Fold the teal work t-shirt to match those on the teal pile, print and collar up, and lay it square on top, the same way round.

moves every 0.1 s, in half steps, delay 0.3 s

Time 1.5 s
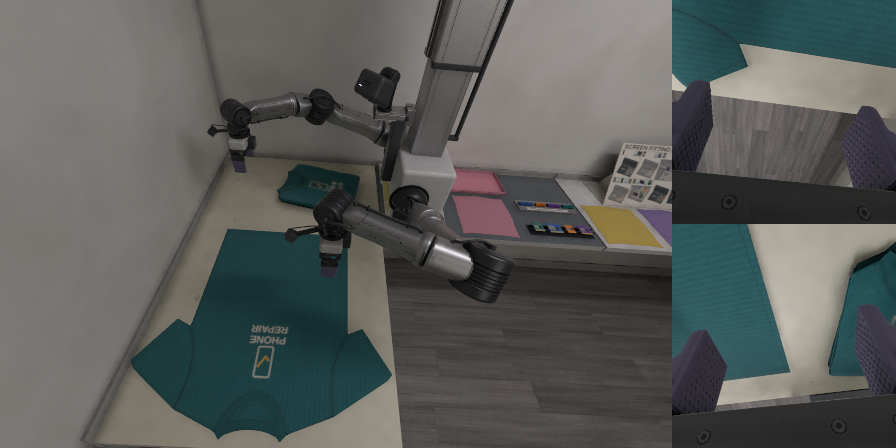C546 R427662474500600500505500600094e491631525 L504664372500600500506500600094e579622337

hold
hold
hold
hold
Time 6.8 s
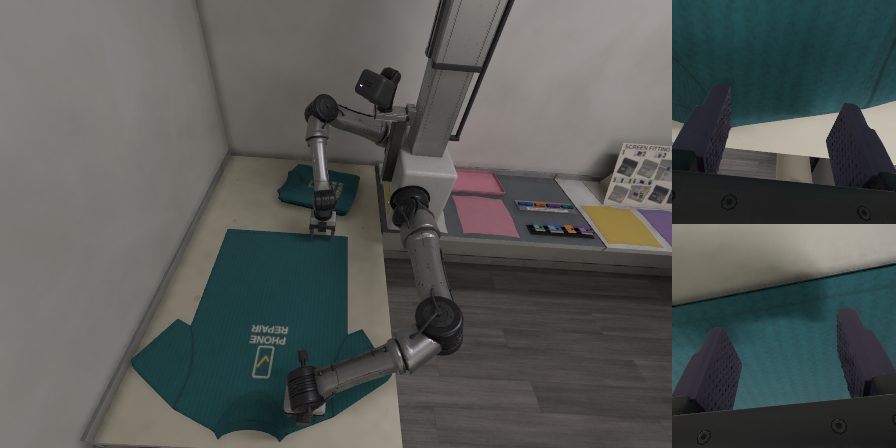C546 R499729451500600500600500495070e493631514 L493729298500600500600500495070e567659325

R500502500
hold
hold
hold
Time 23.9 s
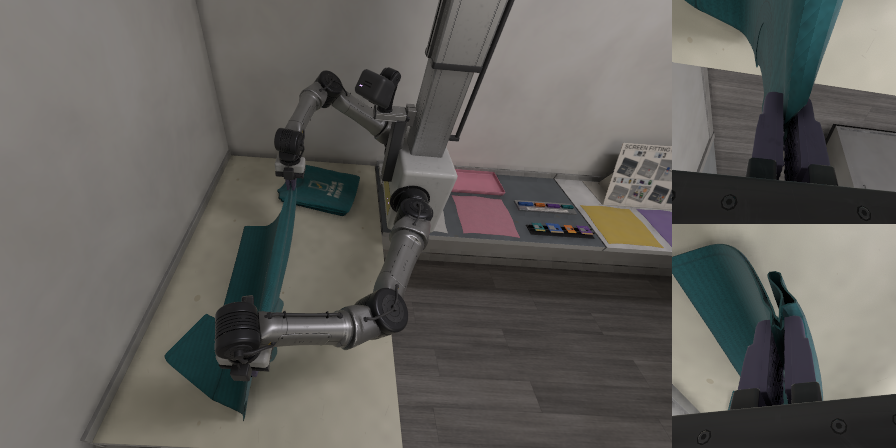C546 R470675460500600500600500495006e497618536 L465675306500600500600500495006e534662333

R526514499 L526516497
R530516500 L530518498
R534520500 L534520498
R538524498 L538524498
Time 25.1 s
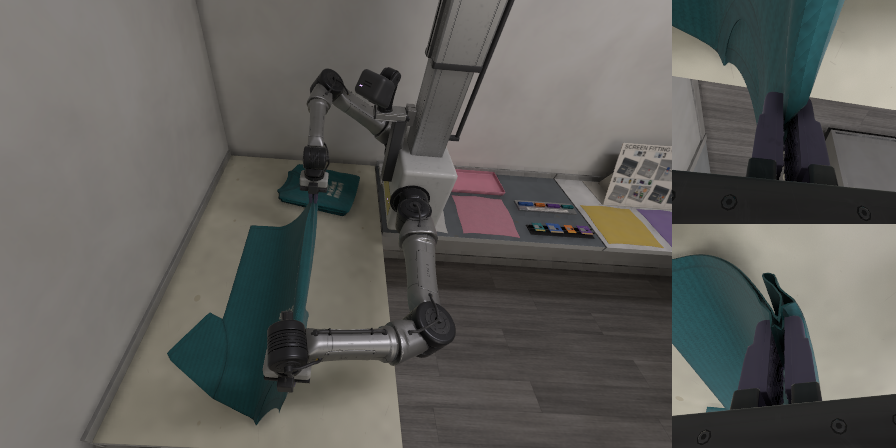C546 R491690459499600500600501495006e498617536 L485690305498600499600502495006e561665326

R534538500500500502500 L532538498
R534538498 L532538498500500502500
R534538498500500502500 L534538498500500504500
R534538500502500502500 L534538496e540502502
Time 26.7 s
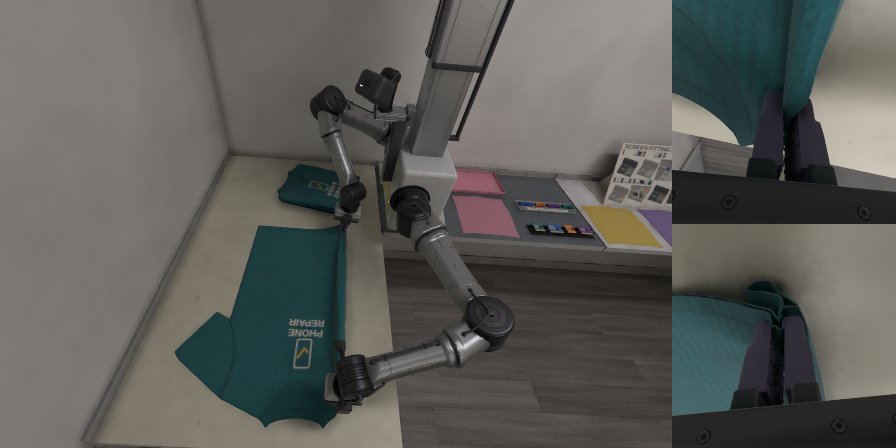C546 R521724457487599500599513495006e499621511 L515724303487599500599513495006e596661328

R524518499e489540487 L524518497500500502500
R522514499502500502500e491532487 L522514499500500502500
R518512499e493532488 L518512499500500502500
R514510499500500502500e492526494 L514510497500500502500
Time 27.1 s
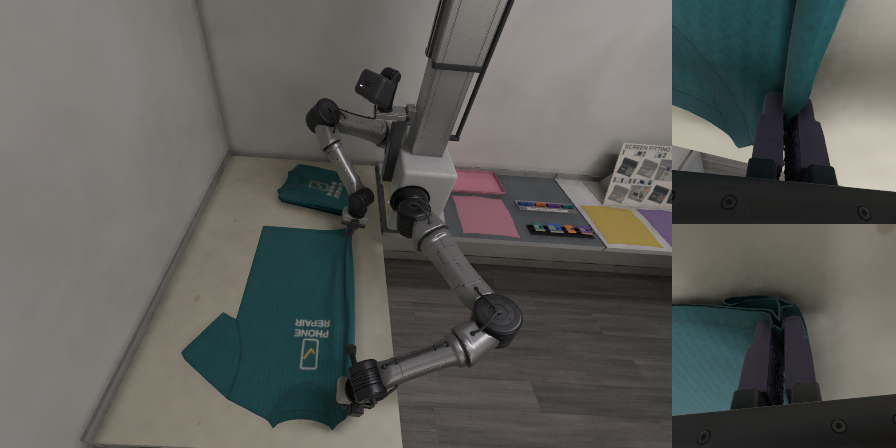C546 R528729457484599500599516495006e496631507 L521729303484599500599516495006e602661330

R510506501e492522500 L508506498
R506504500e492520504 L504502500
Re494514504
hold
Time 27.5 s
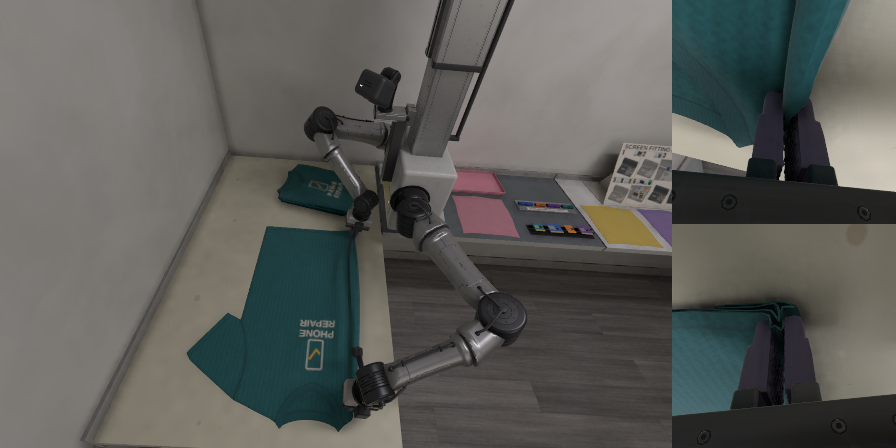C546 R531732457483599501598517495006e494638505 L525732303483598500598517495006e605661331

hold
hold
R500500500500500500529 L502500500502500500529
hold
hold
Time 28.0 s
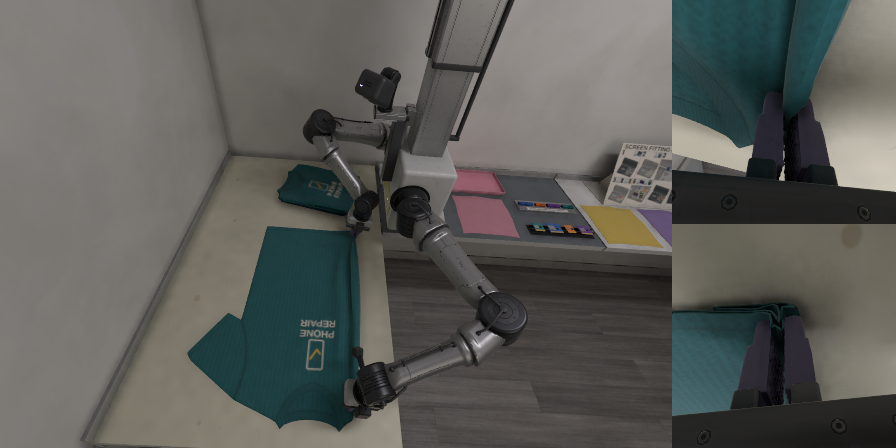C546 R532732457483599501598517495006e492641505 L525732303482598500598517495006e605661332

hold
hold
hold
hold
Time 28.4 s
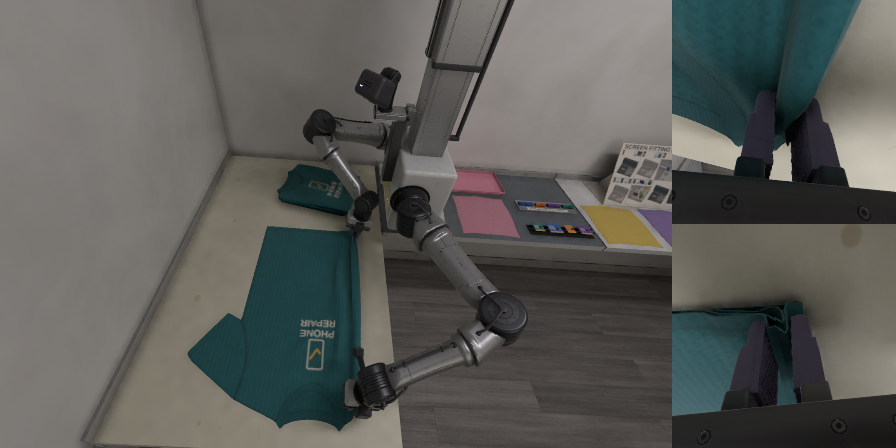C546 R532732457483599501598517495018e492641505 L525732303482598501598518495020e605661332

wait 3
R500496500e498506504 L500496500
R500488500e491512514 L500488500
R500478502e489514521 L500478500
R500468502500500498500e493498524 L498468500498500498500
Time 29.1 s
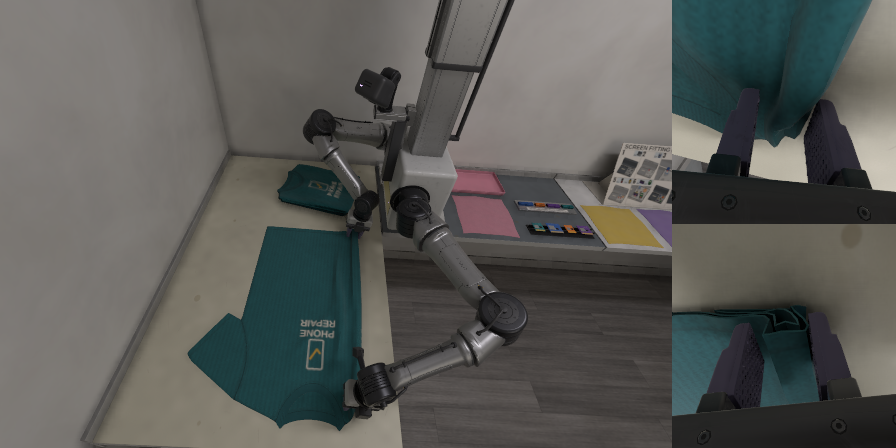C546 R532732457483599501598517495035e492640505 L525732303482598501598518495035e605662332

R500460500e499484520 L498460500498500496500
R498454500500500496500e501476522 L498454500500500496500
R494458500 L494458502500500496500
R486464499500500496535 L486464503500500494535
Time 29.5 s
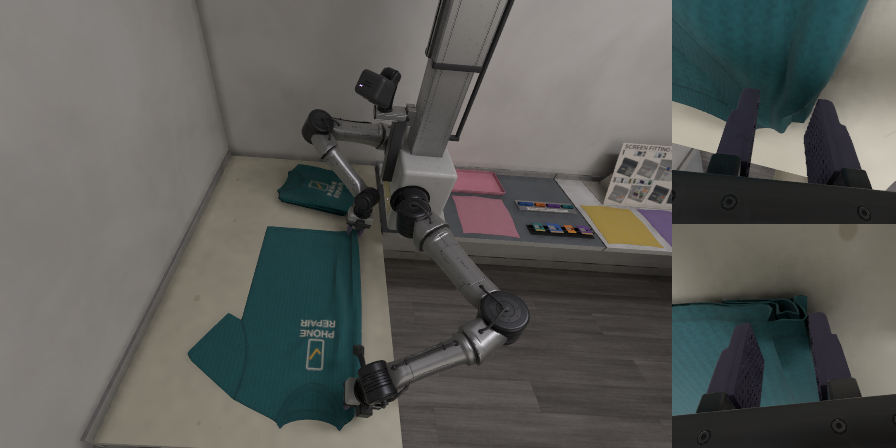C546 R532727457484599501599516495035e491642509 L525727303483599500598517495035e606661332

R470470500500500494500 L466472504500500494500
R450474501500500494500 L448476503500500494500e455508484
R432480502500500494500 L432480504
R424484502500500494500 L424484506500500496500
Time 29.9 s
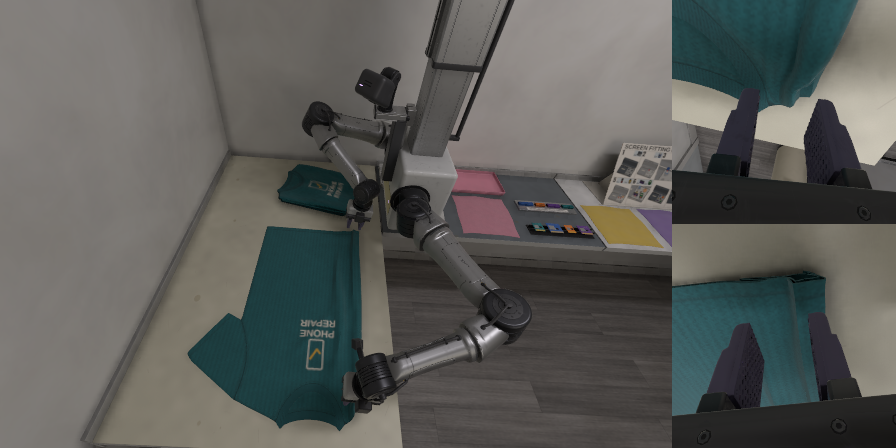C546 R530718457486599501599514495035e491637514 L524718303487599500599513495035e605659332

R424490502500500496500 L424490506498500494500
R428496500500500496500 L426494506498500494500
R432498500500500496500 L430496506500500496500
R436500503 L434500504500500496500
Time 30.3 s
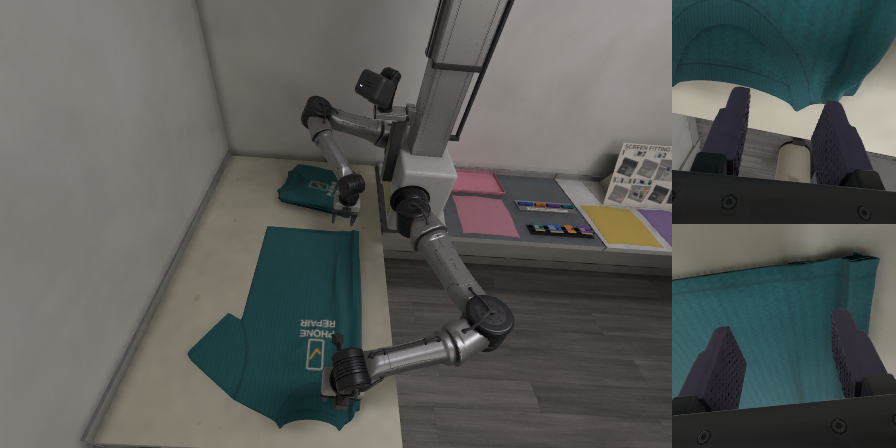C546 R517713457491600501599509495067e489637526 L510714304490600501599510495051e592660328

R438502503498500498500 L436502505
R438504503498500496500 L438504505498500498500
R436506503 L438506505498500496500
R436508501500500498500e498510508 L436508505
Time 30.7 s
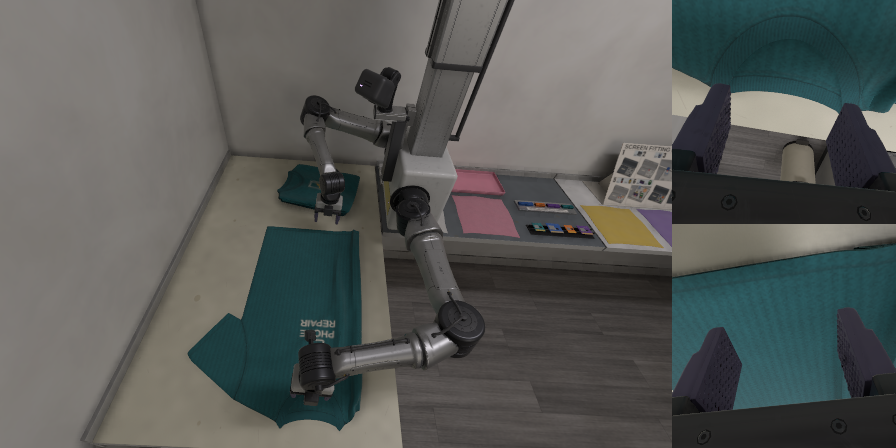C546 R501713457494600501600506495070e487640533 L494713305494600500600506495070e576663325

R436510501500500498500 L434510504500500498500
R438512503500500498500 L436512503500500496500
R444514503500500498500 L444514505
R452514501500500498500 L452514503498500498500
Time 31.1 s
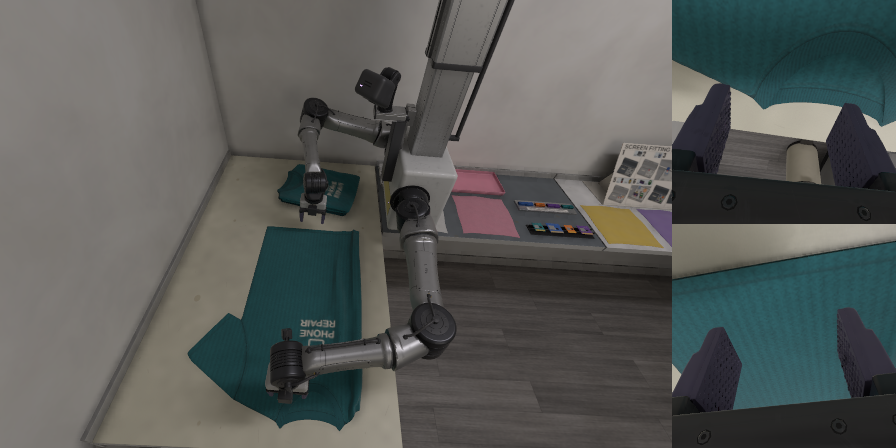C546 R487714458497600500600503495070e486644536 L480714306497600500600503494070e561667326

R464512500500500498500 L462512502
R472512500 L470510502
R480508501 L480508501500500500500
R488504501 L490506499
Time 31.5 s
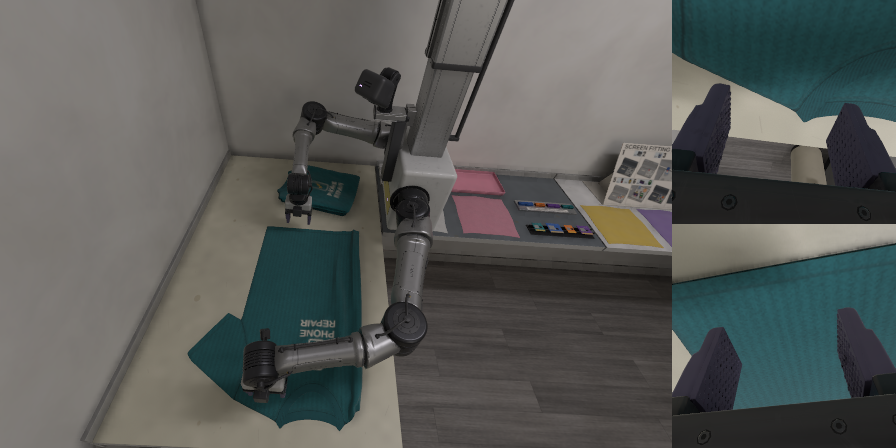C546 R475717458499600501600501495070e485649536 L467717307499600500600501494070e547670328

L496502500
hold
L500500500
hold
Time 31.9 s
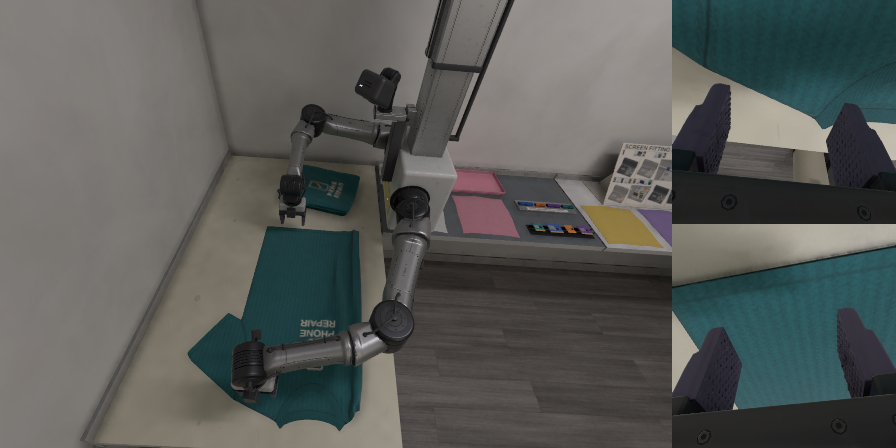C546 R470719459499600501600501495070e485651536 L463719307500600500600500494070e541672330

R500502500
R500506500 L500506500
R500514500 L500514500
R500524500498500498500 L500524500
R500532500 L500532500
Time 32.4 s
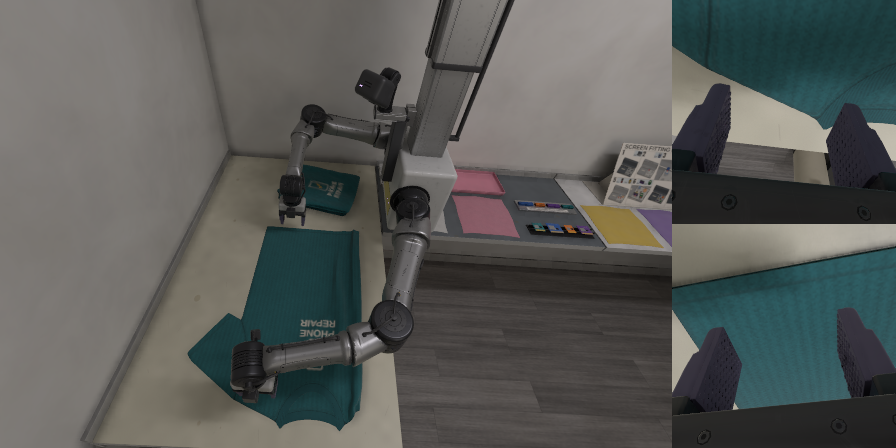C546 R470719459499600501600501495070e485651536 L462719307499600500600501494070e541672330

R498534500 L500534500e494502500
R500534500 L500534498500498498500e496500504
R500536500 L500534498
R498534500500502500500 L500536500
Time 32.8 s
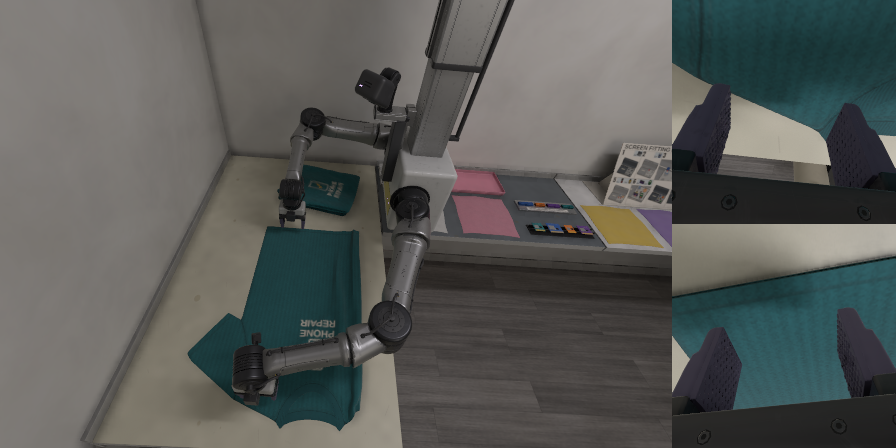C546 R470725459500600500600500495070e484654536 L462725307500600500600500494070e541673330

R500528502 L500528500
R500516502 L500516500
R498508500
hold
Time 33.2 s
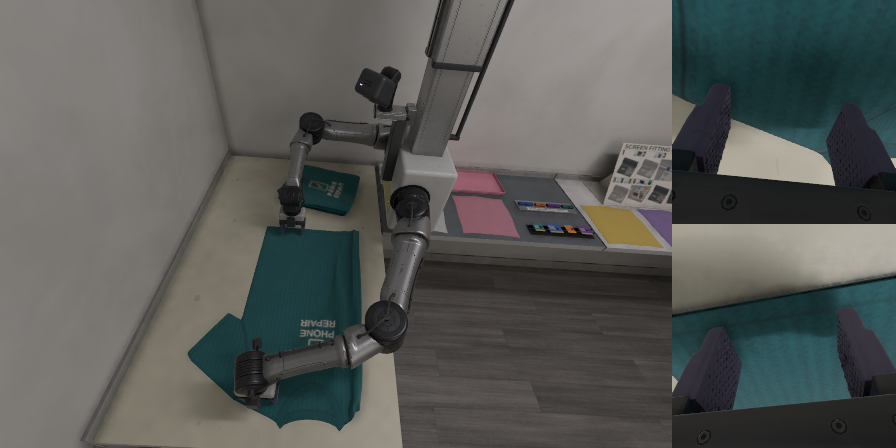C546 R470732458500600500600500494070e483658535 L462732307501600500600499495070e540674331

R500500500
L500500500
hold
R500504500 L500502500
R500506500 L500504500
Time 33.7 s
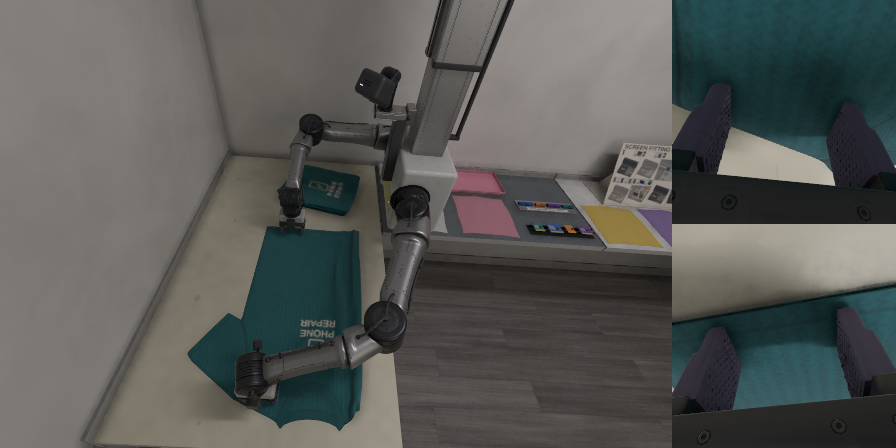C546 R470734459500600500600500494070e483660534 L462734307500600500600500495070e539675331

R500508500 L500506500
R500508500 L500506500
R500508500 L500506500
R502508500 L500504500
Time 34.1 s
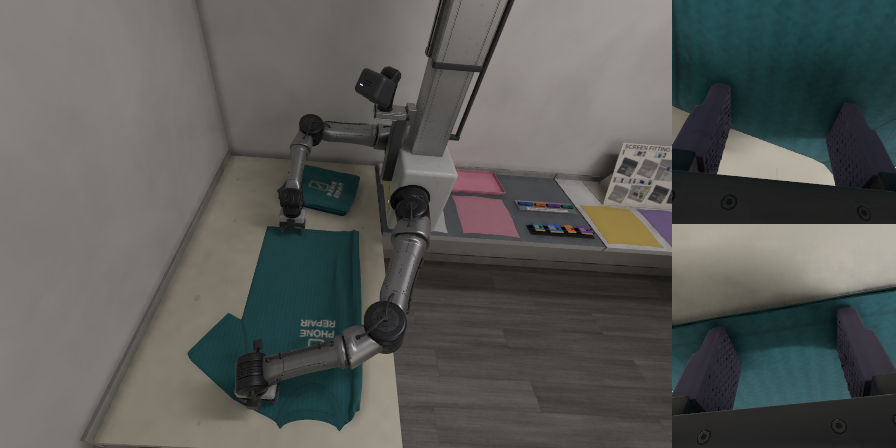C546 R470735459500600500600500494070e483660534 L463734307500600500600500495070e539675331

R502508500 L500504500
hold
hold
L500504500
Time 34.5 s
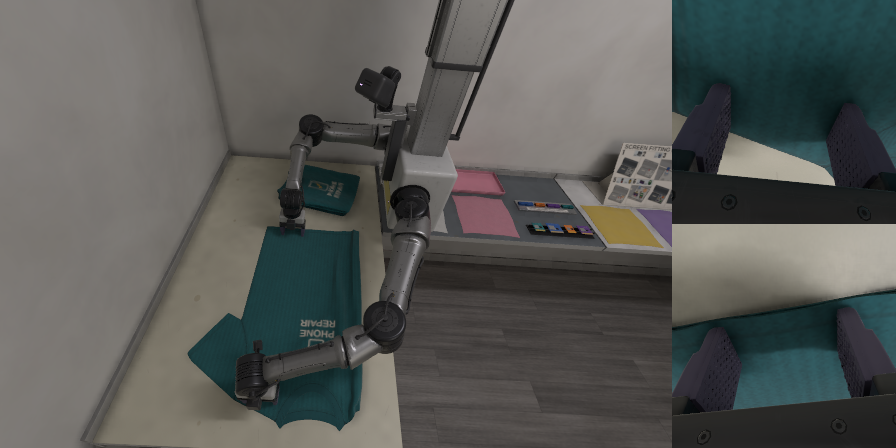C546 R470735459500600500600500494070e483661534 L462735307500600500600500495070e539675331

R502506500
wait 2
R500506500500500500490 L502504500500500500490
hold
R502508500
L500506500
R502506500
hold
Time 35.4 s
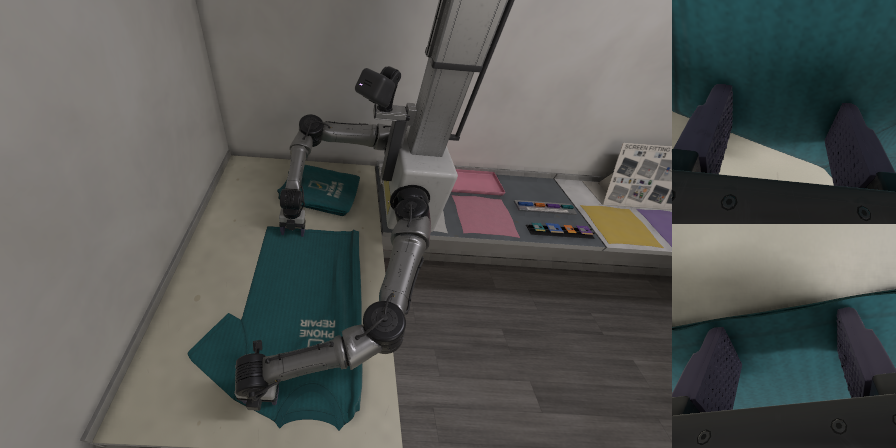C546 R469735459500600500600500494070e483661534 L462735307500600500600500495064e539675331

R502506500498500498490 L502504500500500500490
R502508500 L502504500500500500490
R502508502500500500500
L502506502
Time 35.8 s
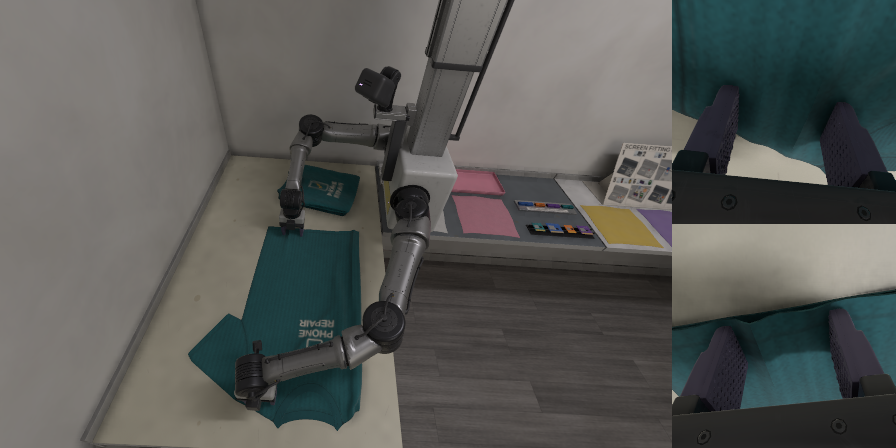C546 R469735458500600500600500494056e483661534 L462735307500600500600500495056e539675331

R504506502500500500490 L502506502500500500490
R504506502500500500490 L502506502500500500490
L504506502500500500490
hold
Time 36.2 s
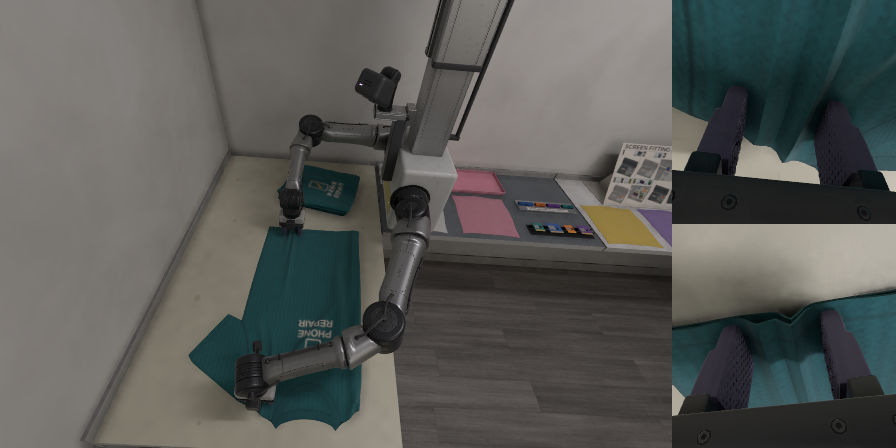C546 R469735458500600500600500494047e483661534 L462735307500600500600500495051e539675331

R502508502
hold
R502506502500500498490 L502508500500500500491
R502506502500500498490
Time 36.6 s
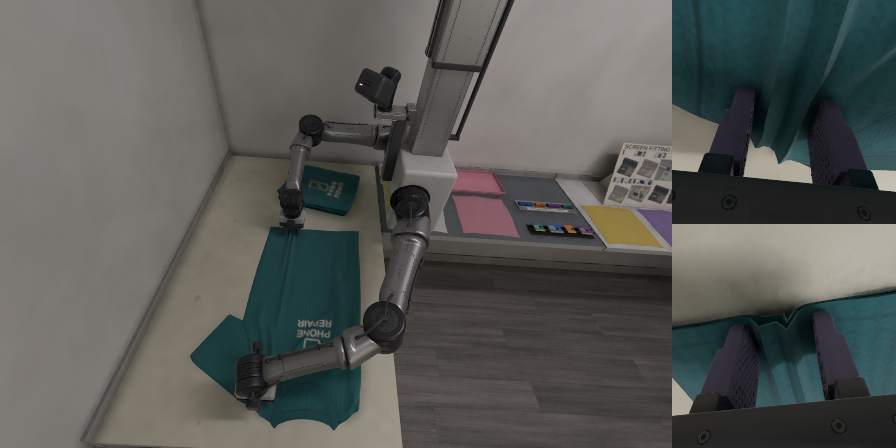C546 R469735458500600500600500494041e483661534 L462735307500600500600500495041e539675331

L502506502
R502508502
R502508502500498500496
hold
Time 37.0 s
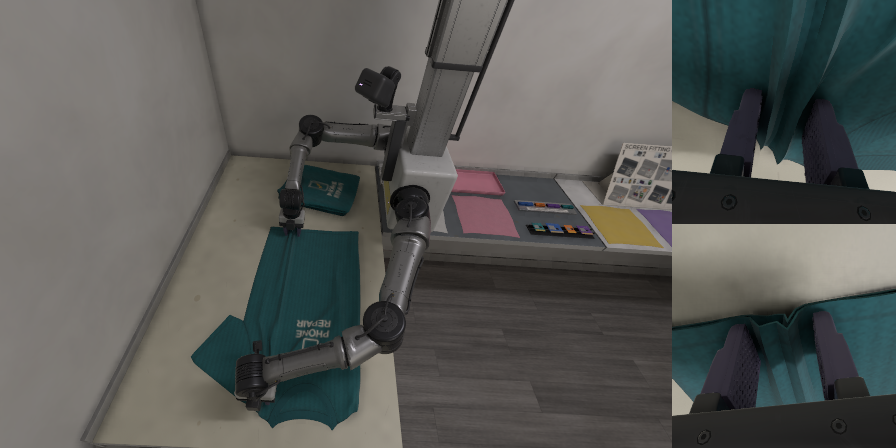C546 R469735458501600500600499494041e483661534 L462735307500600500600500495032e539675331

R504508502500500500492 L502506502500500500490
L502508502500500500490
L502508502500500500490
R504508502500500498490
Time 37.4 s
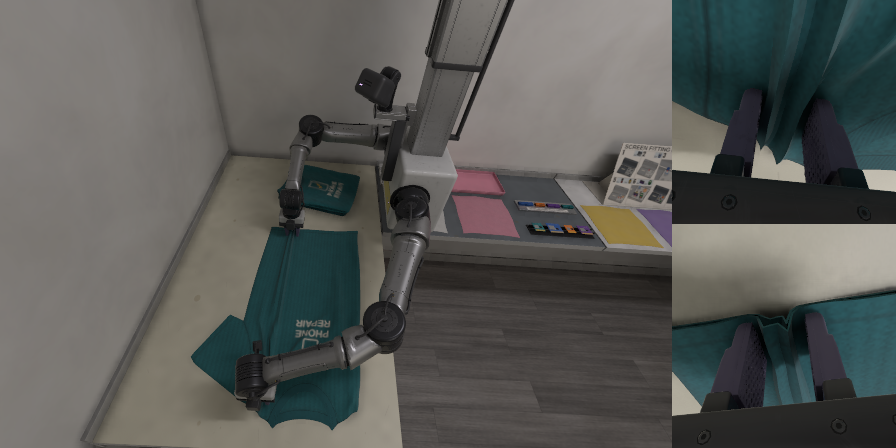C546 R469735458500600500600500495031e483661534 L462735307500600500600500495032e539675331

L504506502
R504508502500500500500
R504508502500500500490 L504508502500500498492
R504508502500500500490
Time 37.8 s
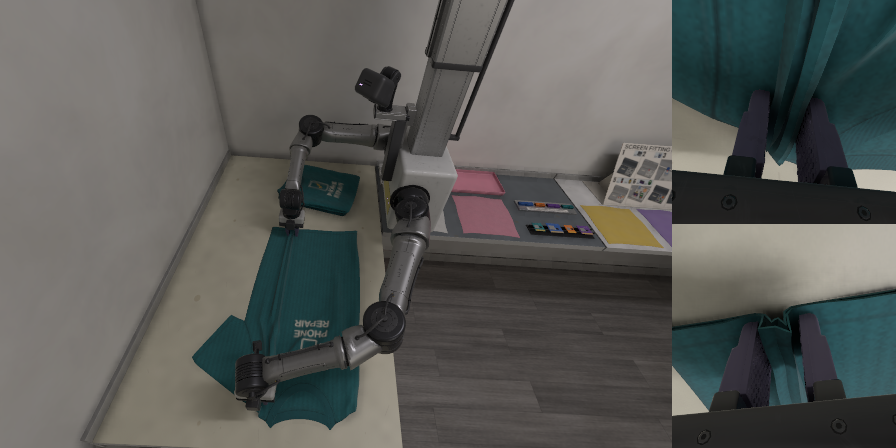C546 R469735458501600500600499494024e483661534 L462735307500600500600500495023e539675331

hold
hold
R504508504500500498493 L502508500500500500492
R504508504500500498493 L502508500500500500492
R502508502500500500493
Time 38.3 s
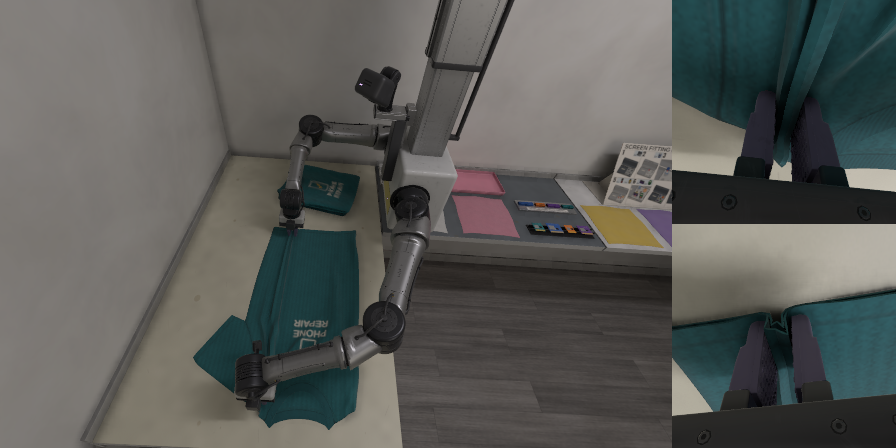C546 R469735458500600500600500494015e483661534 L462735307500600500600500495016e539675331

L504506502
R504508504500500500494
L504508502
hold
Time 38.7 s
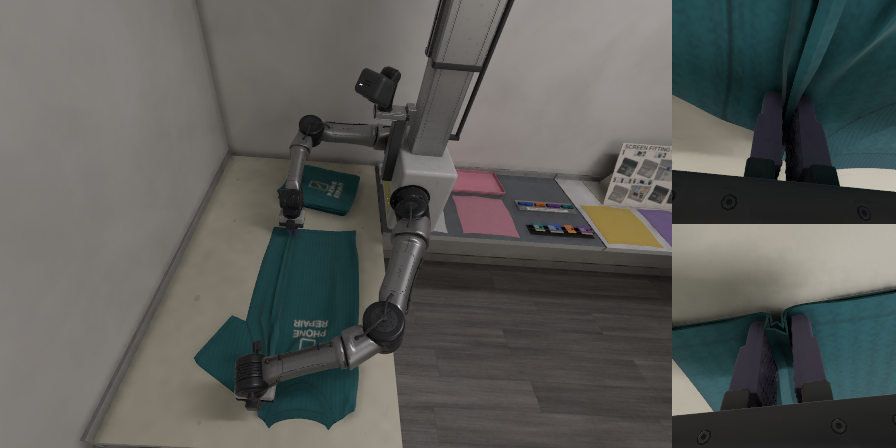C546 R469735458500600500600500494012e483661534 L462735307500600500600500495008e539675331

hold
R504510502
hold
hold
hold
R504508504 L504506502
hold
L504508502
hold
hold
R504510504
hold
hold
hold
R504508504
hold
hold
L504506502
R504510504
L504508502
hold
hold
R504508504
hold
hold
hold
R504510504
hold
hold
hold
R504508504
hold
hold
hold
R504510504
hold
hold
hold
R504508504
hold
hold
hold
R504510504
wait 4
R506506504 L506504502
R508502504 L508500500
R512496503 L512494501
R516488503 L514486501
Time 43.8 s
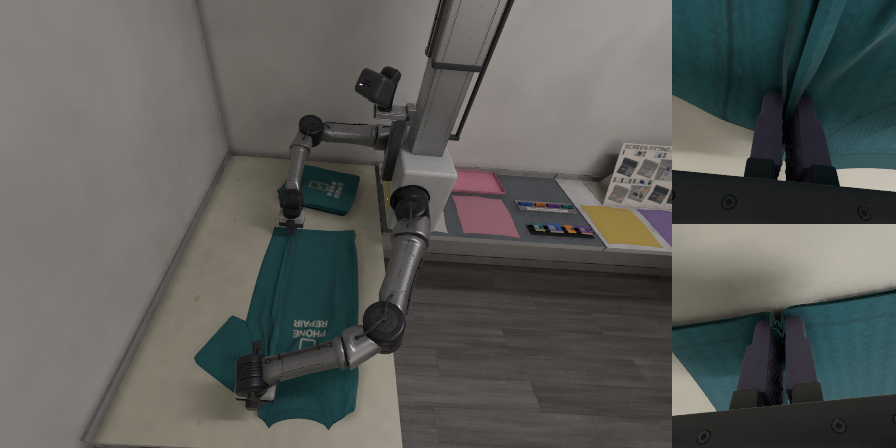C546 R469735458500600499600500494007e483661534 L462735307500600500600500495008e539675331

R518478501 L516476499
R520470501500498500500 L520470497
R524464501 L524464497500502500500
R530460502 L528460498
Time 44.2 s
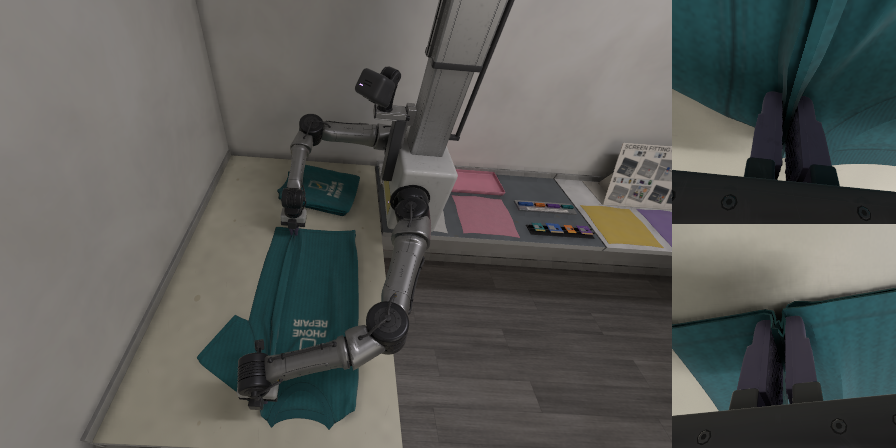C546 R471734459500600500600500494007e483660535 L464734307500600500600500495008e541674330

R534454500 L532454496
R534450498502500498500 L536450496
R534448498 L536448498
R536448498 L534446498
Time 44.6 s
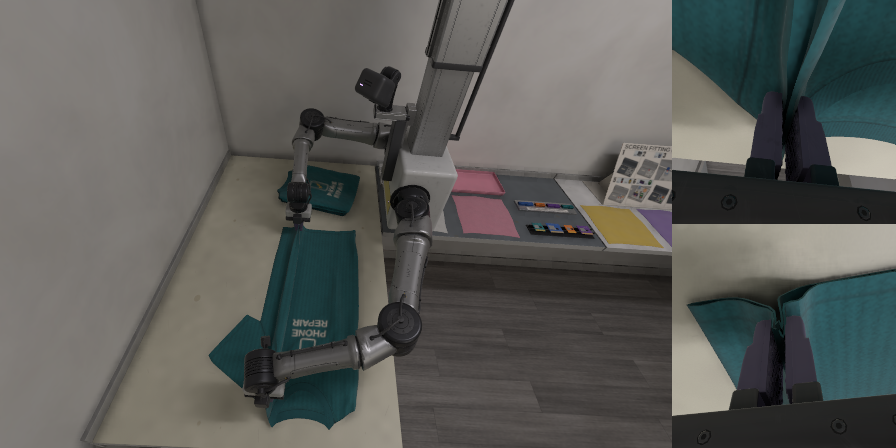C546 R477726459500600499600500495007e484654537 L469726306500600500600500494008e547671328

R536446500500500500500 L536446498
R536448500 L536448498
R536448498 L536448498
R536450498 L538450496
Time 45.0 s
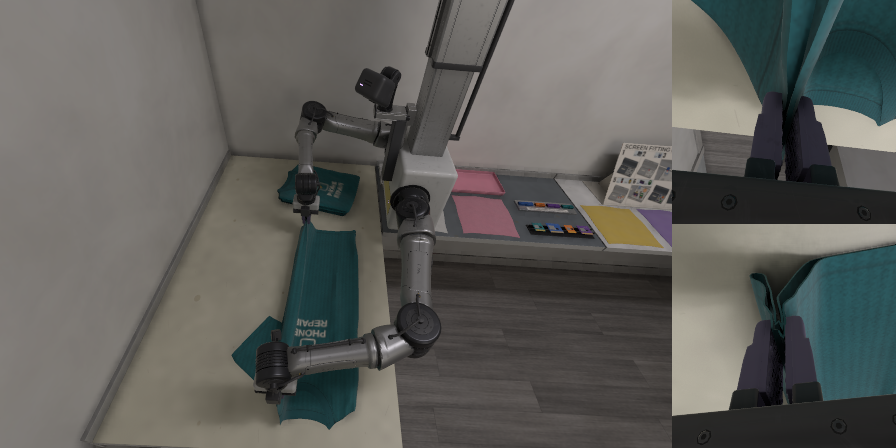C546 R485714458501600500600499495007e485647537 L477714306500600500600500494008e556667326

R538452498 L540452496
R542454498 L540454498e534498498
R544456498e514464495 L544456498
R546456497 L546458497
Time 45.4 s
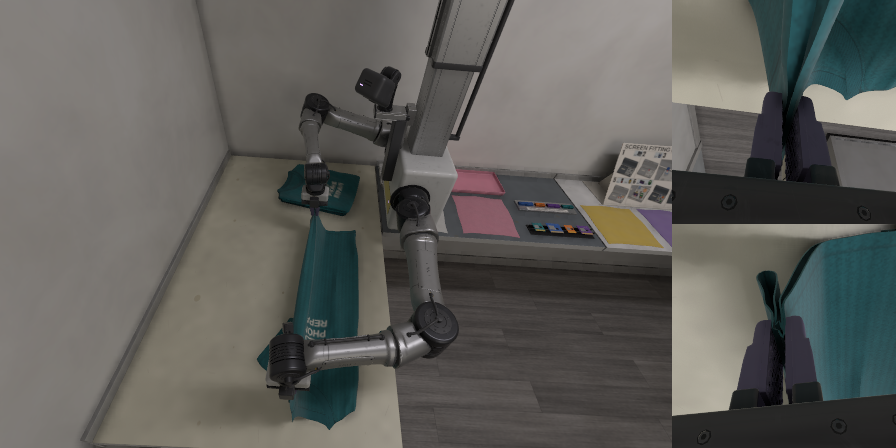C546 R493703458500600500600500495007e487639538 L485703305500600500600500494008e564664325

R548456497 L550458497
R550462497 L550460497
R552464497 L552464497
R554468499 L554468497
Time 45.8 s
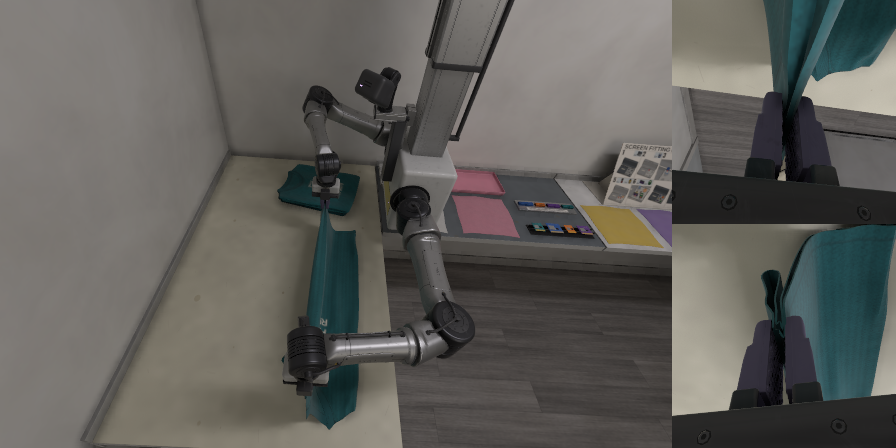C546 R502693458500600500600500495007e490632537 L495693305500600500600500494008e572663325

R556472499 L556474497
R556476497 L556478495e553474511
R554482497 L552480495e551466513
R550484497 L550482497e547466515
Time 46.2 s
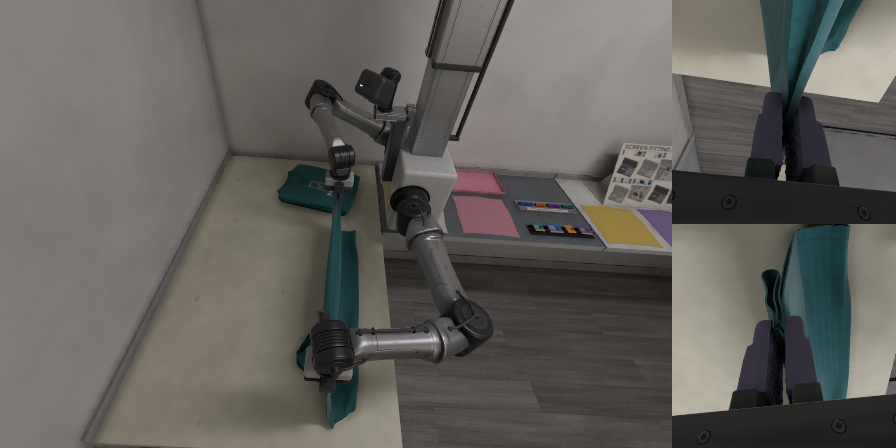C546 R514685457500600500600500495007e493625535 L506685304500600500600500494008e582661326

R544486498 L544486498e545464516
R538492498 L538492498e537466516
R530494498 L530494498e529474514
R524496499 L524496497e521478511
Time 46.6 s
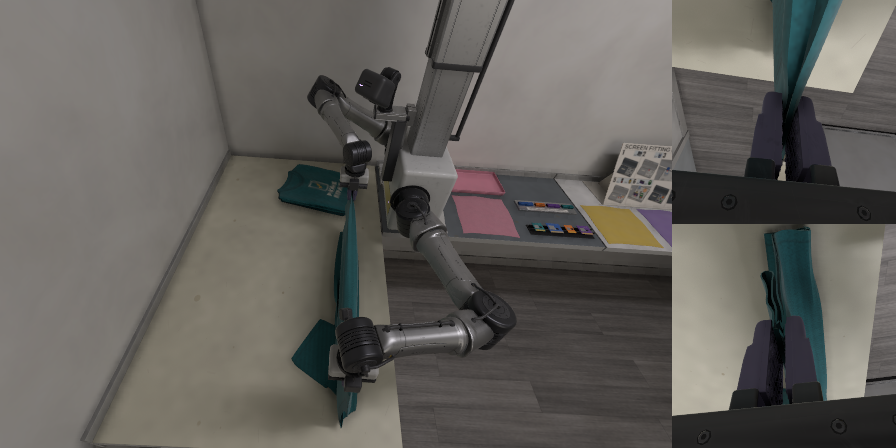C546 R526680456500600500600500495007e496620531 L518680304500600500600500495008e593655329

R516496501 L516496499e516488507
R508498500 L508498498
R504500500 L504500500
hold
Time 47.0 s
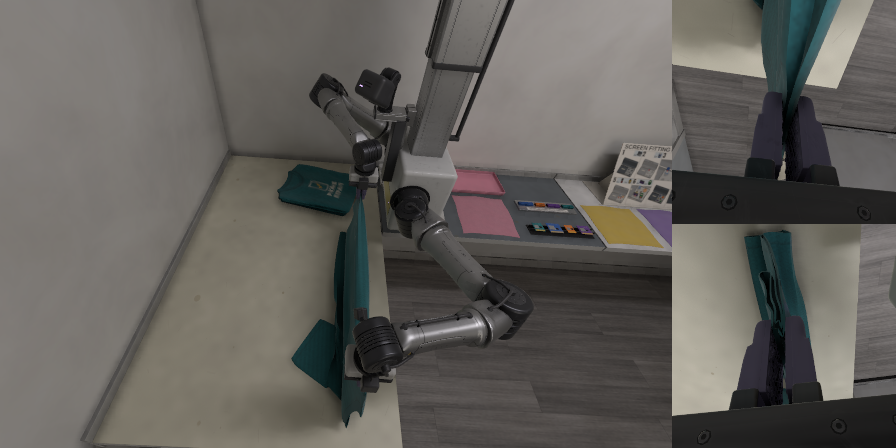C546 R533679456501600500600499495007e498618529 L526679303500600500600500494008e600648332

hold
hold
hold
hold
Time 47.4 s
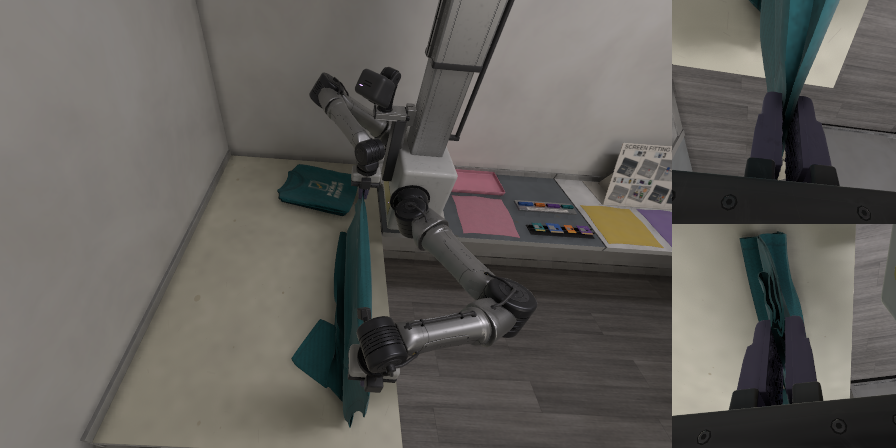C546 R534679456501600500600499495007e498617528 L527678303500600500600500494008e602648332

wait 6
R496500500 L496500500
R494500500 L492500500
R488502499 L488502499
R482504499 L484504499
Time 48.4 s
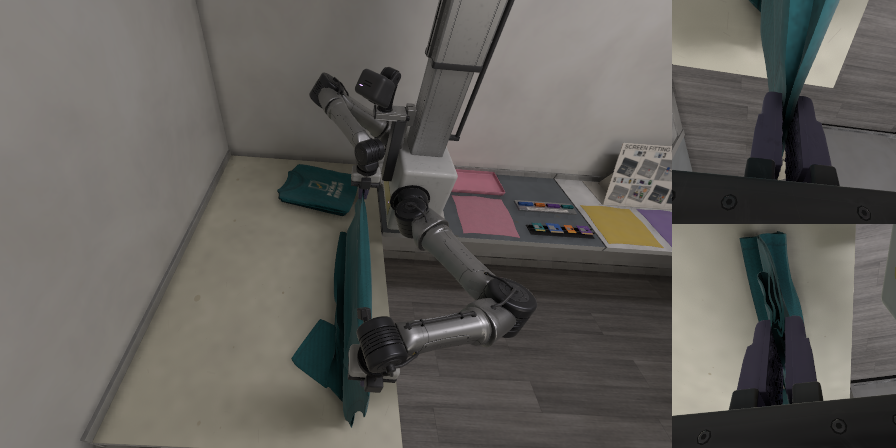C546 R534679456501600500600499495007e498617528 L527678303500600500600500495008e601648332

R476506501 L476506499
R472506500 L470508498
R466510500500500502500 L466510500
R462514500 L464512502
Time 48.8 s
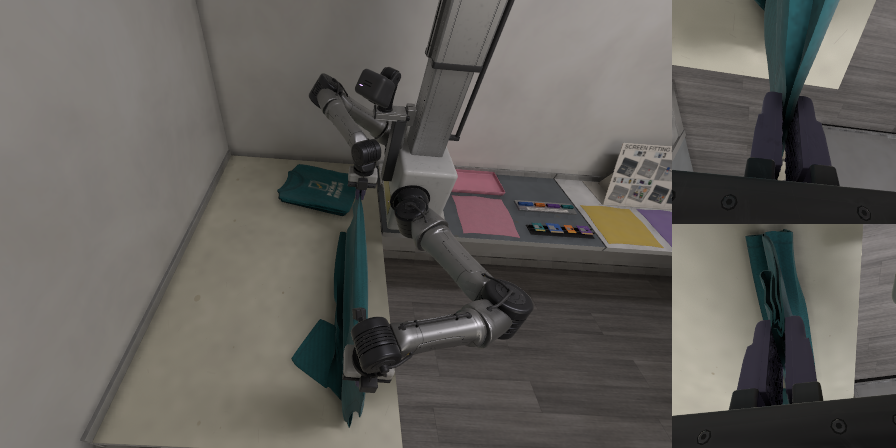C546 R531679456501600500600499495007e497618529 L524679303500600500600500495008e599648331

R460518502500500498500 L460518502498500498500
R460524502500500494500 L460524502498500496500
R460528502500500494500 L460528502498500494500
R464532502500500496500 L462532502498500494500
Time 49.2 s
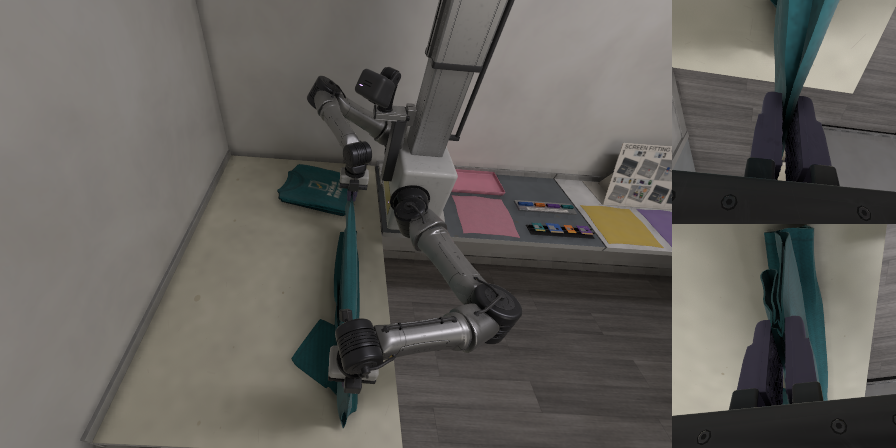C546 R523682456500600500600500495007e495621531 L516682303500600500600500495008e593650329

R466536502498500496500e489526511 L464536500500500494500
R466540502498500494500 L466538500500500494500
R464540502500500494500 L466540502498500494500
R466540502500500494500 L466542502498500494500
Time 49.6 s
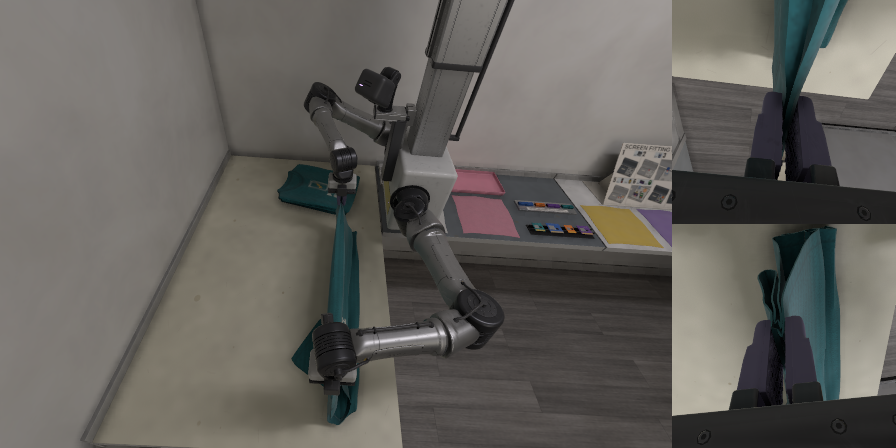C546 R515688456505600500600495495007e492628534 L507688304505600499600495495008e584653327

R466540502500502494500 L466542500500500494500
R466538502498500494500 L466540500500500494500
R466538502498500494500 L466538502498500494500
R466538502500500494500 L466536502498500494500
